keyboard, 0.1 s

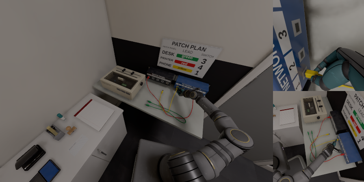R 385 617 588, -27 3 96, -3 100 -4, 0, tips 11 32 103, 13 50 105, 5 38 52. Base. Camera 693, 0 74 67, 100 0 0

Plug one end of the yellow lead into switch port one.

> w1
